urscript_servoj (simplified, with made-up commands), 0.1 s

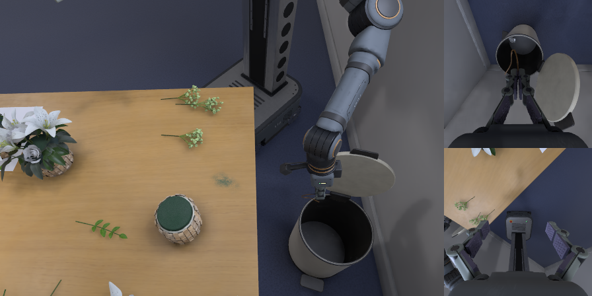R joints 110 -23 4 8 -113 25, 603 26 1055, 0 0 -100, 0 -100 0, 106. L joints -12 62 75 53 -71 -57, 352 626 582, -3 20 -98, -74 -67 -11, 0. Torso joints 543. Camera 719 708 1354, -30 -43 -85, -73 68 -8
right: servoj([1.9219, -0.3973, 0.0754, 0.1453, -1.9676, 0.4308])
right: rq_move(0)
left: servoj([-0.2024, 1.0769, 1.3062, 0.9228, -1.2352, -0.9993])
left: rq_move(255)
set_torso([0.543])

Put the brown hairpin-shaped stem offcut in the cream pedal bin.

left: servoj([-0.1244, 0.9083, 1.0860, 0.7282, -1.1077, -1.1219])
